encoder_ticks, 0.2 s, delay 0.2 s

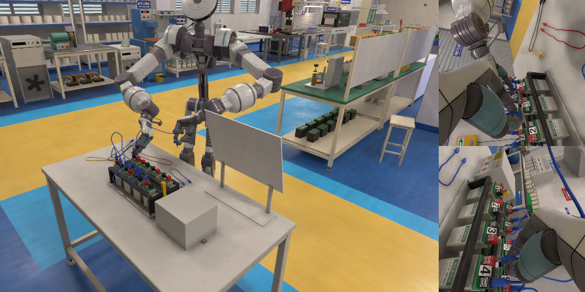R joints 65 23 -75 82 11 -49 17, 857 7 187, 56 -32 -76, 64 75 16, 0, tips 19 46 153, 24 72 155, 9 55 79. L joints 72 53 -79 87 121 -33 -110, 783 210 249, 67 -19 -71, 20 98 -8, 0, tips 22 -44 153, 25 -71 155, 9 -56 78. Torso joints 569. Base. Camera 2051 877 920, -85 -29 -44, -34 94 3
2790,2310,1191,2979,2172,1492,2238,0,19,46,153,24,72,155,9,55,79,2872,2655,1144,3039,3426,1670,797,0,22,-44,153,25,-71,155,9,-56,78,569,0,0,2048

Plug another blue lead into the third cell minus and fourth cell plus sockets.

2786,2308,1191,2973,2168,1498,2239,0,22,59,149,27,59,150,9,55,79,2872,2655,1144,3038,3427,1670,797,0,26,-56,149,26,-60,151,9,-56,78,569,0,0,2048
